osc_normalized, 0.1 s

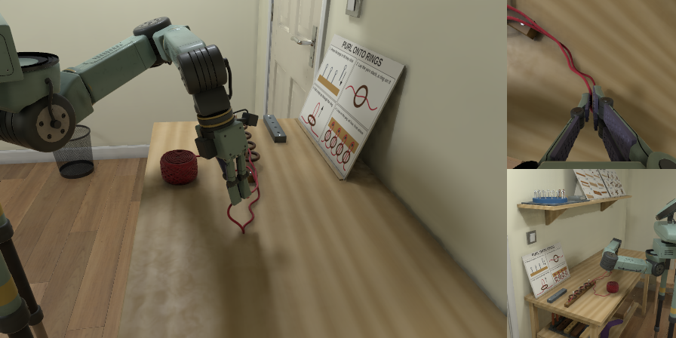R 525 -240 73, 20 -16 -97, 9 -98 18, 4. Base. Camera 194 -746 462, 51 71 -49, 82 -57 4

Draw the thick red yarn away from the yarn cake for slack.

[-0.060, 0.044, -0.073, 0.036, 0.048, 0.006, 0.99, 0.000, 0.000, 0.000]
